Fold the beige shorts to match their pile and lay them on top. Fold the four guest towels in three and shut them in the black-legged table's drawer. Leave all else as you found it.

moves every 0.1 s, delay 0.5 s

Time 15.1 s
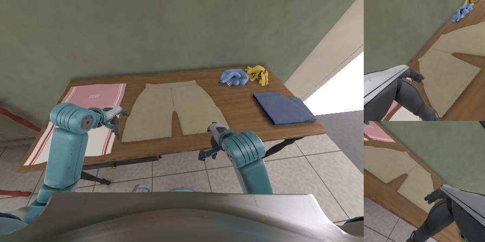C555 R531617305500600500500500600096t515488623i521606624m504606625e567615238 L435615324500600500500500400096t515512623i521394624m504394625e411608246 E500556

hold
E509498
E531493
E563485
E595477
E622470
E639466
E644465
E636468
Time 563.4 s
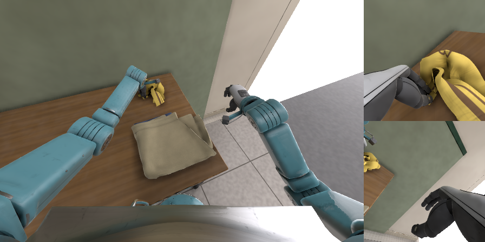C555 R549597344500591542499458591050t515514625i521579625m504580625e592604258 L444627387500600501548501412006t515465625i521445627m504443626e434583295 E500555

L500505498t506456477i496527485m501514492
hold
Lt507468481
L499504499
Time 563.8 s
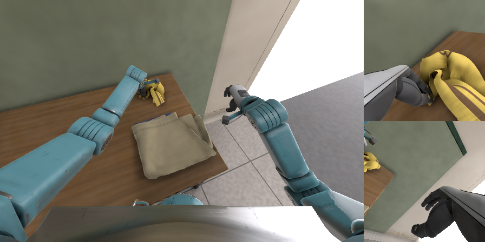C555 R549597344500591542499458591050t515514625i521579625m504580625e592604258 L443627387500600501548501412002t514465626i522450626m504446626e434582295 E500555

hold
hold
L499500500
L499498499
L499497499
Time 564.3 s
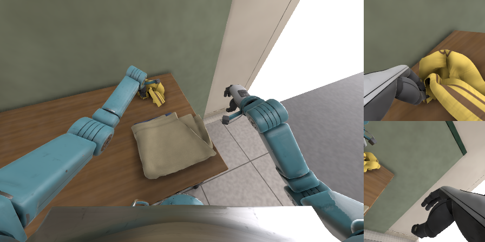C555 R549597344500591542499458591050t515514625i521579625m504580625e592604258 L444628387500600500548500412000t512453622i521456624m504451623e434583294 E500555

L499495499501500501500
L497491497503502501500
L495489494504504502500
L492489491505505503500
L493489490505506503500
L493489491505506502500t505482492i498509495m501505498
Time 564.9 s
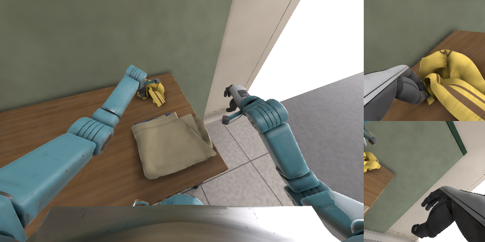C555 R549597344500591542499458591050t515514625i521579625m504580625e592604258 L443627386500600500548500412000t512453622i521456624m504450624e434583294 E500555

L492489491506506502500t504484493i499508496m501504499
L490491490507506502500t503489495i499504498m500502499
L489492489507506502500t501496498i498499500m500501500
L488493488507506502500t500500499i498497501m499500500
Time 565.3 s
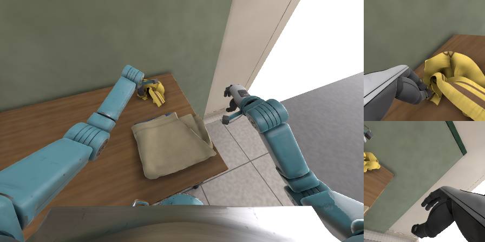C555 R549597344500591542499458591050t515514625i521579625m504580625e592604258 L441622384496600507543508410000t512453622i521456624m504450624e427588289 E500555

L488494488507506503500t500502500i499497501m500499500
L487494488507506503500t500502500m500499500
L488494489507506502500m500499501
L493496492t501502500i501498501
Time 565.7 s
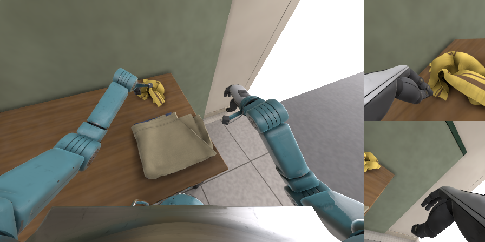C555 R549597344500591542499458591050t515514625i521579625m504580625e592604258 L437618380494598516534517408000t514451622i524455624m503449625e420592282 E500555

L498499497t501502500
L500500500500500500500i501498501
Lt501502501
hold
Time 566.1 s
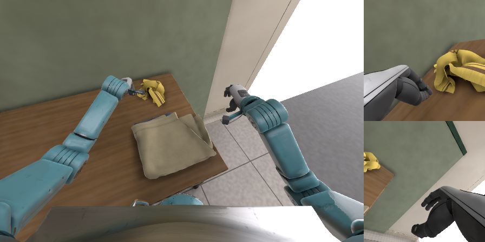C555 R549597344500591542499458591050t515514625i521579625m504580625e592604258 L432615375492596527525528407000t512453622i522453624m503447625e411595274 E500555

R504498501t500505500i500495500m500494500 L499496495t500504501i501496501m500498500
R510495504m500490500 L497488487t500515502i502486503m499488501
R515492506t500505500i500495500m500495500 L496481481t500528502i501474502m500478501
R517491506t500505500i500495500m500495500 L495479480t501528501i500472501m501477500
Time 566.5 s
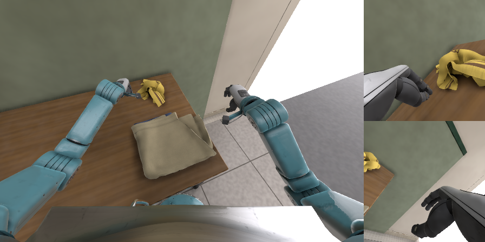C555 R549597344500591542499458591050t515514625i521579625m504580625e592604258 L431614374492595530523531408000t512455621i523451625m503447626e410595273 E500555

R519493505501504499500t500505500i500495500 L498484483500501500500m501484499
R521496501502510498500t500504500 L502490488t501508500i498490498m501493499
R523499498502515497500t500508498i500495499m500497499 L504494492499502500500t501503500e494497499
R524500498502517497500t500502500i500499500m500499500 L505496493499502500500
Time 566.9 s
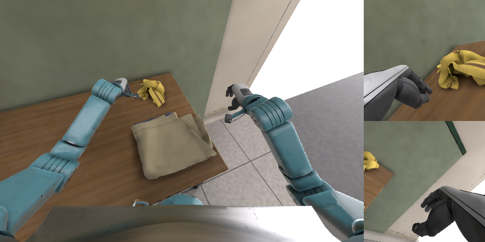C555 R553595346500591542499458591040t515519625i521575625m504572625e594603259 L430609369492595530523531408015t512468624i525440628m502436627e407595271 E500555

R524500498503517497500 L506496494499502500500t501500500i499499499
R524500498503517497500m500501500 L506496494499502500500
R524500498503517497500t500499500 L505496493499503500500t502499500i499500499m501500499
R524501498502517497500 L505496493t501499501
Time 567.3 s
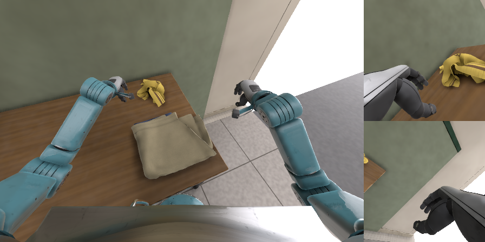C555 R562593347507590543509456589030t515524624i521569625m504569625e595602258 L430604364493595530521531407051t513486624i523421626m503420626e404595269 E500555

R524501498502517497500 L505496493500502500500
R524500498502517496500e498500503 L506496494500502500500
R524499499503516496500 L506496494499503500500
R524499499503516497500 L506496494
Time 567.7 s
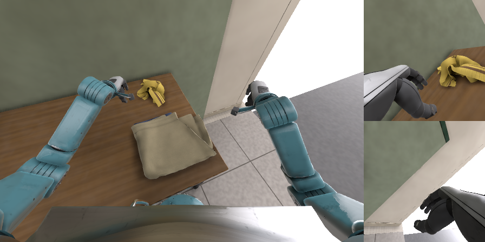C555 R572593346521587544528452583029t515525625i521569625m504569625e593604257 L433603361494595529518530406051t514486624i522420625m504420626e403594268 E500555

R524501499502517497500 L505496493499502500500
R524500499502517497500 L505496493499502500500
R524500499502517497500 L505496494500503500500
R525500499503517496500 L506495494
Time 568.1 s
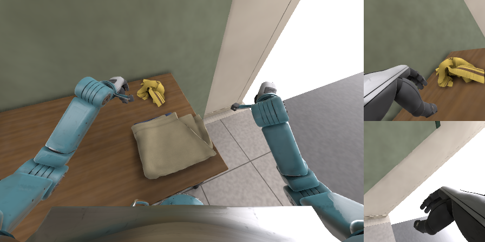C555 R583593345535585540545447572030t515525624i521569625m504569625e591605258 L435601358495596529515529406050t515486625i521420625m504420625e403594268 E500555

R525500499503517496500 L506496493499502499500
R525500499503516497500 L506496493499502499500
R525500499502516497500 L505496494499502500500
R525500499502517497500e491499510 L505496494500502500500
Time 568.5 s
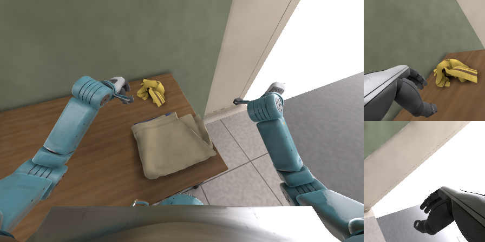C555 R594593344547582533559443558030t515525624i521569625m504569625e589605260 L437599355496596528512529405050t515486625i521420625m504420625e402594267 E500555

R524500499503517497500e485501510 L505496494500503500500
R524500499503517497500e482501511 L505496493499503500500
R525500499502517497500e486498512 L506495493499502500500
R525500500502516497500e490496514 L506495494499502500500
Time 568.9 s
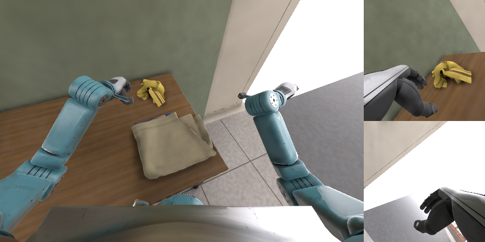C555 R605593344558578523568438540030t515525624i521569625m504569625e587604263 L440598352497596528509528404050t515486625i521420625m504420625e402594267 E500555

R525500500503516496500e491495515 L506496494499502500500
R525500499503516496500e492493516 L505496493500502500500
R525500499502517497500 L505496493500502500500
R526500499502517497500 L506496493499502500500
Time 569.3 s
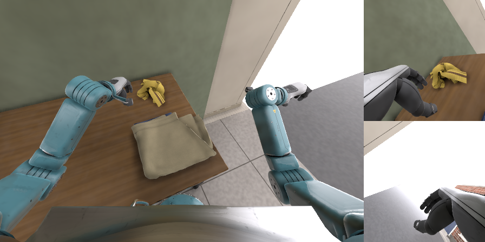C555 R616593343565575510573434520030t515525624i521569625m504569625e581604268 L442596350498596527506527404050t515486625i521420625m504420625e402594267 E500555

R520500500502513498500e498490516 L505497495499502500500
R510500500
hold
hold
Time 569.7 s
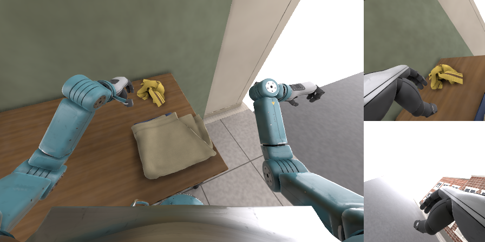C555 R627593342569572497572431500030t515525624i521569625m504569625e578601275 L445594347499596527503527404050t515486625i521420625m504420625e402594268 E500555

hold
hold
R500500501e485502502
Re470503504
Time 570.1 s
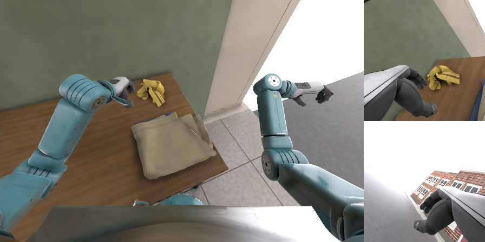C555 R632593342570571490570429490030t515525624i521569625m504569625e578598279 L446593345499597526501526403050t515486625i521420625m504420625e402594268 E500555

Re463501506
Re463499506
R500500500500500499500e463496507
Re464492508
R499500500e466489509
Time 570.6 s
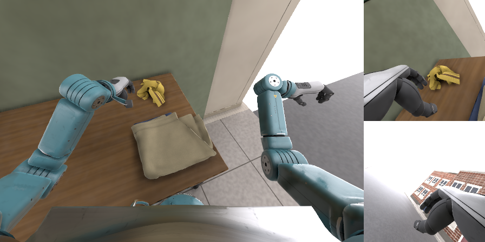C555 R632593342570571490570430490030t515525624i521569625m504569625e572598280 L446593346499597526501526403050t515486625i521420625m505420625e402594268 E500555

Re468487509
Re471484510
R500500500e474483510
Re483488507
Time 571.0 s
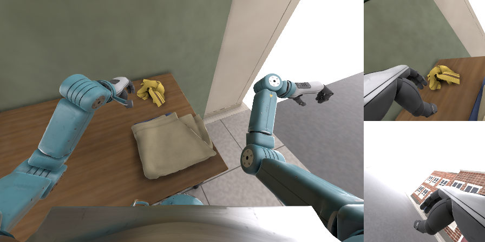C555 R632593342570571490570430490030t515524624i521569625m504569625e556597283 L446593345499597526501526403050t515486625i521420625m505420625e402594268 E500555

hold
hold
hold
B499502502
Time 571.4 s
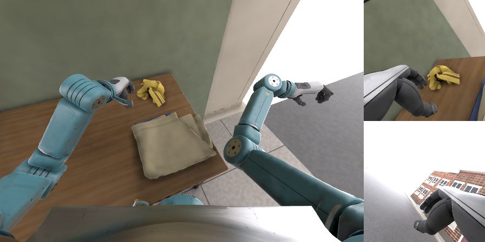C555 R632593342570571490570429490030t515524624i521569625m504569625e544590287 L446593346499597526501526403050t515486625i521420625m505420625e402594268 E500555

B497510510
B493523524
B487536539
B483546550
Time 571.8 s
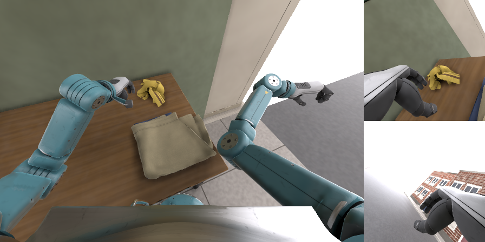C555 R632593342570571490570429490030t515524624i521569625m504569625e542589288 L446593346499597526501526403050t515486625i521420625m504420625e402594268 E500555

B480553557
B480555559
B481551556
B483544548
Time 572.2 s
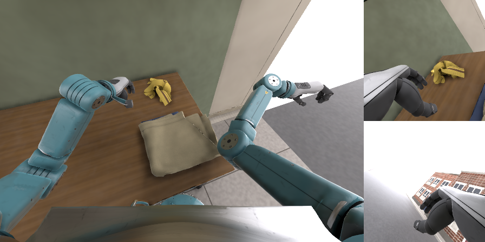C555 R632593342570571490570429490030t515525624i521569625m504569625e542589287 L446593345499597526501526403050t515486625i521420625m505420625e401594268 E500555

B487534537
B492522524
R502502501 B498510511
B502509511
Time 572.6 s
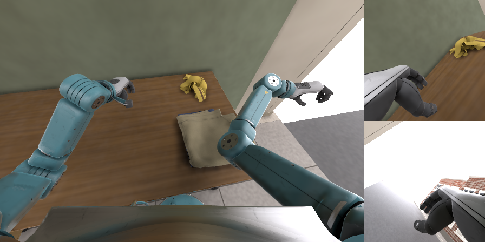C555 R632592342570570490570429490030t515524624i521569625m504569625e543589288 L446593346500597526501526403050t515486625i521420625m505420625e403594268 E500555

B505520523
B506536539
B507549552
B507557559
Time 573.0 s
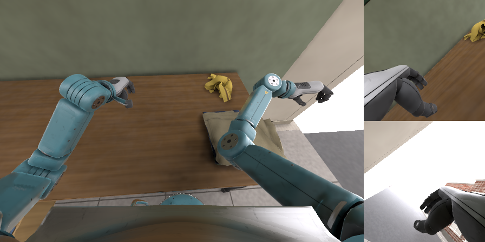C555 R632592342570570490570429490030t515524624i521569625m504569625e543589288 L446593346500596526501526404050t515486625i521420625m505420625e403594268 E500555

B507558561
B507555558
B506547550
B505536538
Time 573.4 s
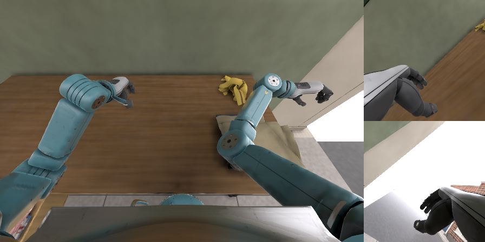C555 R632593342570571490570429490030t515524624i521569625m504569625e542589288 L446593345499597526501526403050t515486625i521420625m505420625e402594268 E500555

B503521524
hold
hold
hold
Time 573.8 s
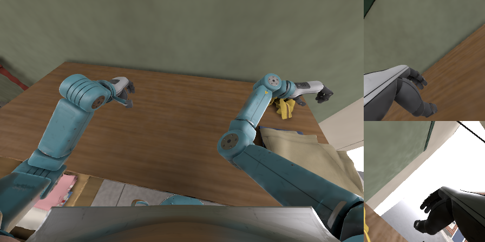C555 R632592342570570490570429490030t515524624i521569625m504569625e543589287 L446593345500597526501526403050t515486625i521420625m505420625e403594268 E500555

hold
hold
hold
hold
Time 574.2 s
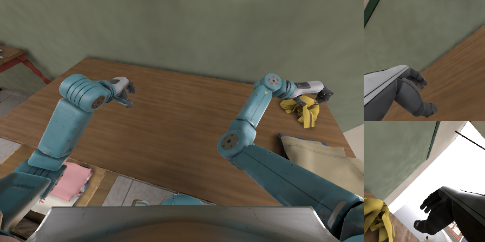C555 R632593342570571490570429490030t515524624i521569625m504569625e542589288 L446593346499597526501526403050t515486625i521420625m505420625e402594268 E500555

hold
R505510500e509506497
R511521500e518512494
R515527499e523514493
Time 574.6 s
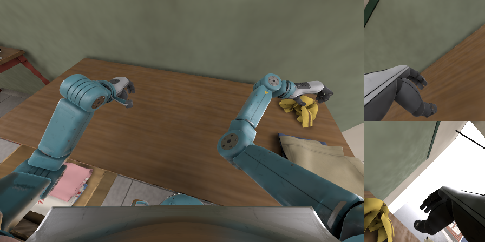C555 R632593342570571490570429490030t515524624i521569625m504569625e542589288 L446593346499597526501526403050t515486625i521420625m505420625e402594268 E500555

R515526500e523512493
R514525500e523511493
R513525500e523509493
R513526499e523508493
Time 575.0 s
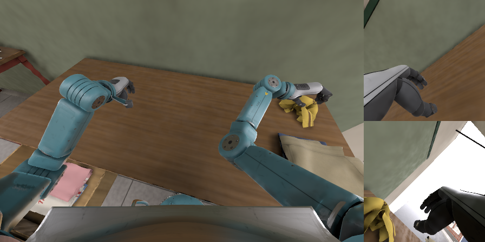C555 R634597342570570490570429490030t515524624i521569625m504569625e546591287 L446593346499597526501526403050t515486625i521420625m505420625e402594268 E500555

R514525500e522505495
R512520499e517503497
R510513499
R508510499
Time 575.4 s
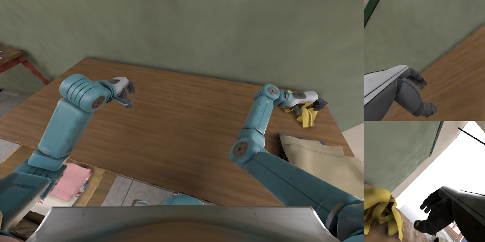C555 R640608342570570490570429490030t515524624i521569625m504569625e556596284 L446593345499597526501526403050t515486625i521420625m505420625e402594268 E500555

R509511499
R509511499
R509510499
R508510498
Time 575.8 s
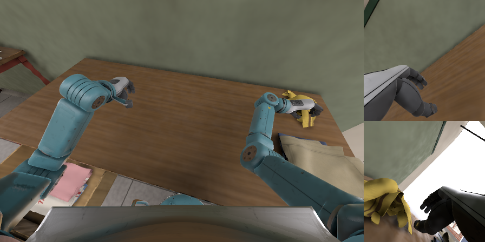C555 R645616342570570490570429490030t515524624i521569625m504569625e563598282 L446593346499597526501526403050t515486625i521420625m505420625e402594268 E500555

R508509498
R505506499
hold
hold
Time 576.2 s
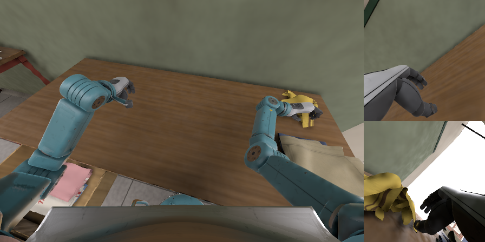C555 R649621341570570490570429490030t515524624i521569625m504569625e566597282 L446593346499597526501526403050t515486625i521420625m505420625e402594268 E500555

hold
R503501500
R506501499
R508501498
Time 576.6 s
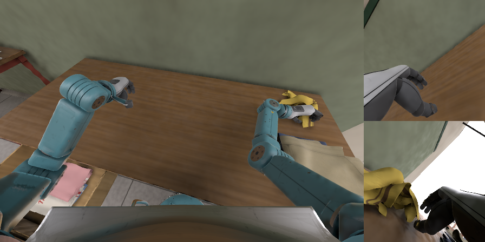C555 R651623341570571490570429490030t515524624i521569625m504569625e568597282 L446593346499597526501526403050t515486625i521420625m505420625e402594268 E500555

R508502498500500501500
R507501498
R506500499
R506500499
R506500499
R505500499
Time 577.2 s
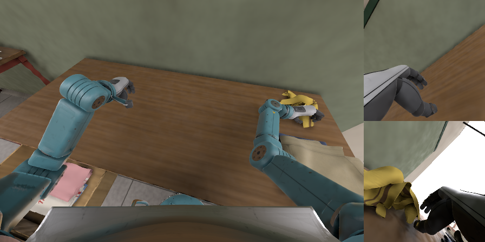C555 R654624340570571490570429490030t515524624i521569625m504569625e570597282 L446593346499597526501526403050t515486625i521420625m505420625e402594268 E500555

R504500500
R503500500
hold
hold
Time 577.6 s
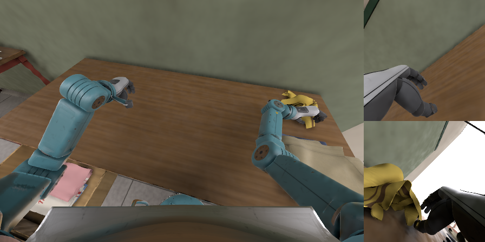C555 R656624340570571490570430490030t515524624i521569625m504569625e572596282 L446593346499597526501526403050t515486625i521420625m505420625e402594268 E500555

hold
hold
hold
R501500500
